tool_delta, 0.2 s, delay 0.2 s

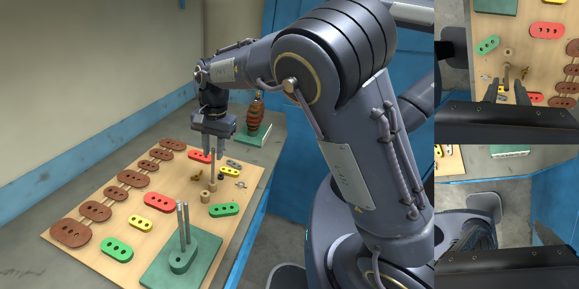R 394 246 724, 0 100 0, 42 0 91, 110. L -4 379 517, 0 100 0, -90 0 43, 30. Base. Camera 534, 1 56 83, 100 -2 0

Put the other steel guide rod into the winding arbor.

R500500500500500500500 L500501502500500500470 B500500500
